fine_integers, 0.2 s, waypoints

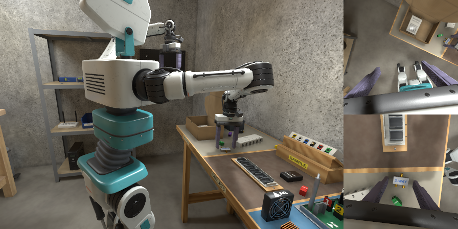R 460 -298 32, -1 0 -100, -74 67 1, 76. L 430 95 389, 0 0 -100, 0 -100 0, 128. Base. Camera -342 -677 422, 69 67 -26, 70 -72 2
45955,-29802,3215,12695,-28669,-76,7635,42997,9460,38936,31405,22,8,12800,0,0,0

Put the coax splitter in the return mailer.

45966,-29802,1583,12730,-28705,-65,7635,42993,9499,38943,31402,31,1,12800,-45,3,-1
